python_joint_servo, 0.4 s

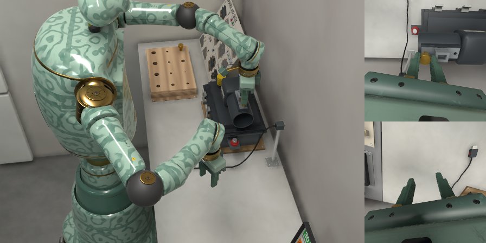R joints 84 69 -91 122 110 -99 51, 387 -309 181, 1 -1 -100, -55 84 -1, 46. L joints 97 -5 -88 53 128 -113 87, 540 -43 274, -1 0 -100, 15 99 0, 22. Torso joints 362. Base. Camera 245 -1229 1397, 4 70 -72, 100 -7 -1
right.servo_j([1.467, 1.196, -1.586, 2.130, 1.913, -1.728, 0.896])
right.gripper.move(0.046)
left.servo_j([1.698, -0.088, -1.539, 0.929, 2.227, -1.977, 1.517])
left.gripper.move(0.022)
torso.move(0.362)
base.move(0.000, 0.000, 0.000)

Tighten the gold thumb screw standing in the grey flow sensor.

right.servo_j([1.467, 1.197, -1.586, 2.131, 1.912, -1.727, 0.896])
left.servo_j([1.618, -0.092, -1.374, 0.934, 2.135, -2.103, 0.665])
left.gripper.move(0.000)
